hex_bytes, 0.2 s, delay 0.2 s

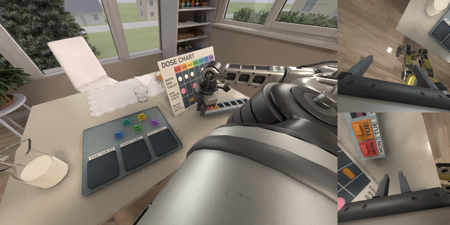R 160 402 401, 0 100 0, 30 0 -96, 26. L -360 127 -210, 0 100 0, 67 0 74, 110. Base. Head -48 46. Camera 1234, 0 72 70, 100 0 0

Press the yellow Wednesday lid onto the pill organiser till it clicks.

59C7E17F97F17EE7B1C3E800800800800800800000800800800800800
